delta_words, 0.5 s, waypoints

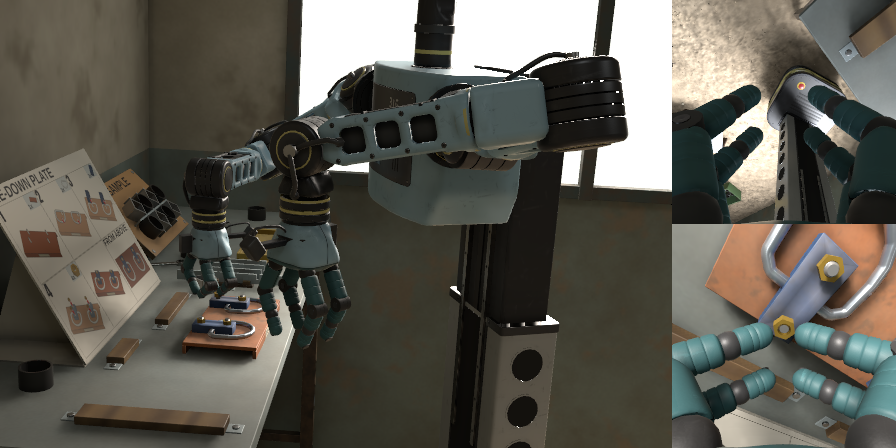R -206 510 1463, 0 100 0, 52 0 -86, 13, tips 19 -14 110, 19 14 109, -19 14 109, -19 -14 109. L -26 375 987, 1 100 -1, -70 1 72, 33, tips 19 25 131, 19 -25 131, -19 -25 131, -19 25 131. Base. Camera 546, 1 24 97, 100 -4 0

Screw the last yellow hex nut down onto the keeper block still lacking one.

R right 22 near 8 ccw 77 open 1i500501500m500499500r500500500 L right 0 open 1t500500500i500500500m500499500r500500500 B500500500
